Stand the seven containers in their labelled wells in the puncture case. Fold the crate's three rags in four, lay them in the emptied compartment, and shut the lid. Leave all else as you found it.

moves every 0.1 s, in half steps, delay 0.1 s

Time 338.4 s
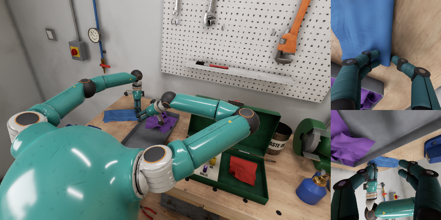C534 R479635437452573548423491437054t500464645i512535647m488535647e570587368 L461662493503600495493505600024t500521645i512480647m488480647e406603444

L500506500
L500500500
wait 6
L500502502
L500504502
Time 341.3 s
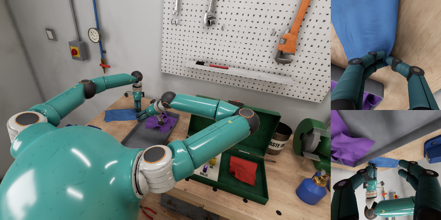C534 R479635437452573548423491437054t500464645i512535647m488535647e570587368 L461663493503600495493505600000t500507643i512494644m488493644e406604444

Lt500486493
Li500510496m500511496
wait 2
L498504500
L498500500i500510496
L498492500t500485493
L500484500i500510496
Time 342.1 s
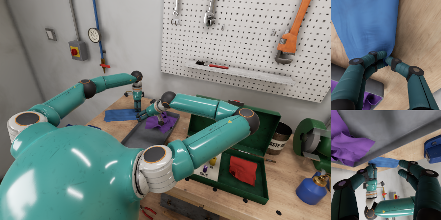C534 R479635437452573548423490437054t500464645i512535647m488535647e570587368 L461663493503600495493505600000t500507643i512494644m488494644e406604444

L500474498t500485492i500511495m500511495
L498468494500502496500
L494466490502504490500t500485492i500512495m500512495
L492466488502504486500
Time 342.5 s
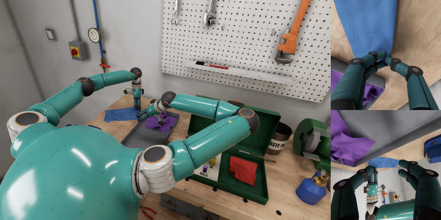C534 R479635437452573548423491437054t500464645i512535647m488535647e570587368 L461657492505600496494505600000t500506643i512494644m488494644e404601444

L492466486502504484500
L492466486502504486500
L492468484500504486500
L492468484500504484500
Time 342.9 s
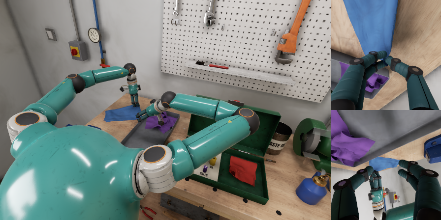C534 R479635437452573548423491437054t500464645i512535647m488535647e570587368 L459649489516599498497503600000t500506643i512494645m488494645e392598446

L490470482502506484500
L490470480502506484500
L492470478502504484500
L490472478502504486500
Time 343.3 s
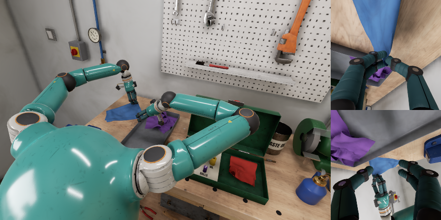C534 R479635437452573548423490437054t500464645i512535647m488535647e570587368 L457642485527596499501501600000t500506643i512494645m488494645e381597445

L490472476502506484500
L488474474502506484500
L488476474500504484500
L490478474500504486500
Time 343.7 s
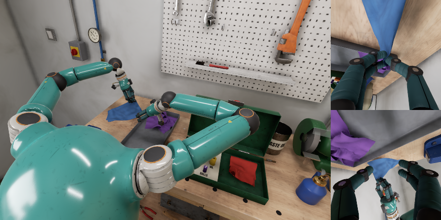C534 R479635437452573548423490437054t500464645i512535647m488535647e570587368 L455636479538592499505498600000t500506643i512494645m488494645e371596444

L490480472502506488500
L490482472502504488500
L490486476500504488500
L492490482500504490500
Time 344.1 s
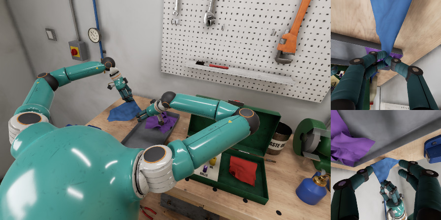C534 R479635437452573548423490437054t500464645i512535647m488535647e570587368 L453631473547588499508496600000t500506643i512494645m488494645e362596441

L496494488
L500496492500500498500
L500498498500500498500
L498500500
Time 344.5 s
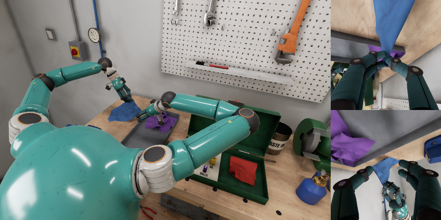C534 R479635437452573548423490437054t500464645i512535647m488535647e570587368 L452630471550586499509496600000t500506643i512494645m488494645e358597440

hold
hold
hold
hold
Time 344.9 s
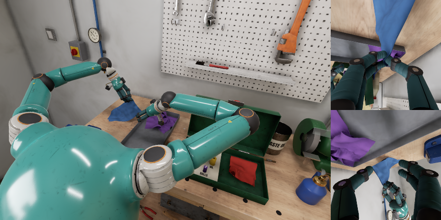C534 R479635437452573548423491437054t500464645i512535647m488535647e570587368 L452630471551586499509496599000t500506643i512494645m488494645e357597440

hold
hold
hold
hold
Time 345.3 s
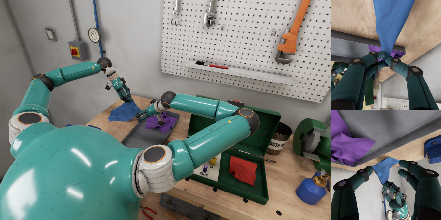C534 R479635437452573548423491437054t500464645i512535647m488535647e570587368 L452630471551586499509496599000t500506643i512494645m488494645e357597440

hold
hold
hold
hold
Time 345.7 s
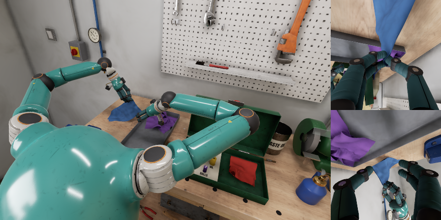C534 R479635437452573548423491437054t500464645i512535647m488535647e570587368 L452630471551586499509496599000t500506643i512494645m488494645e358597440

hold
L500500498500502500500
L498500498500506500500
L496500496500512500500
L494498494498518500500
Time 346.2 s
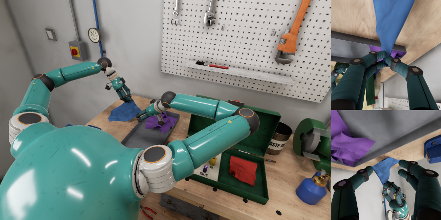C534 R479635437452573548423491437054t500464645i512535647m488535647e570587368 L452630471551586497513496599000t500506643i512494645m488494645e358597440

L492496492498522500500
L490496490500526502500
L488496488498530502500
L488496488498532500500
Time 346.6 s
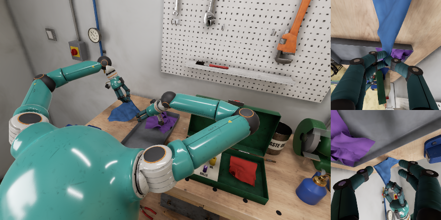C534 R479635437452573548423491437054t500464645i512535647m488535647e570587368 L450629468549587488530497595000t500506643i512494645m488494645e358598440

L490496488498532500500
L490496488498530502500
L490496488498530502500
L490496488500530502500
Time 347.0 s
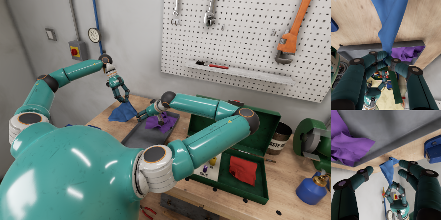C534 R479635437452573548423491437054t500464645i512535647m488535647e570587368 L447628465544586475552498585000t500506643i512494645m488494645e361599441

L488496488500532500500
L490498488498530500500
L492498490498524502500
L494498492498520502500
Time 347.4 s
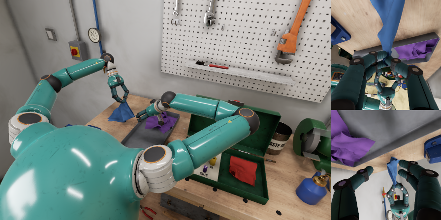C534 R479635437452573548423491437054t500464645i512535647m488535647e570587368 L445627462537586465570499571000t500506643i512494645m488495645e364599442

L496498494500514502500
L498500496500508500500
L498500498
hold
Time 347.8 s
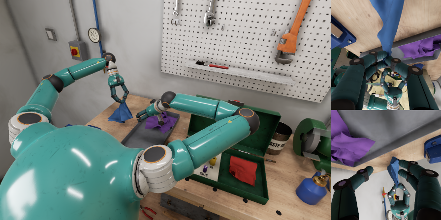C534 R479635437452573548423491437054t500464645i512535647m488535647e570587368 L444627461533586461576500564000t500506643i512494645m488495645e366599443

hold
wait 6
R498500502500498500500
R494500504502494500500
R490500508504490502500
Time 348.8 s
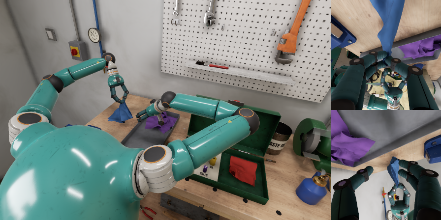C534 R479635437452573548423491437054t500464645i512535647m488535647e570587368 L444627461533586461576500565000t500506643i512494645m488495645e366599443

R486502514506486504500
R480502518508482504500
R476502520508478504500i500499500m500499500
R474502522508476504500t500501500
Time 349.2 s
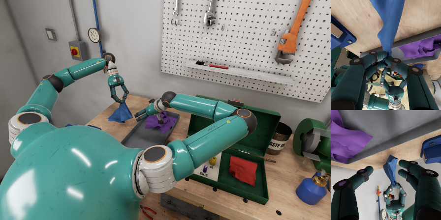C534 R476636440445570545431492428054t500464645i512535647m488535647e569590370 L444627461533586462576500565000t500506643i512494645m488495645e366599443

R474502522510474506500
R474504522510474506500t500504499i500497499m500497499
R474504522510474506500t500501500i500499500m500499500
R472506520510474504500t500504500i500497500m500496500
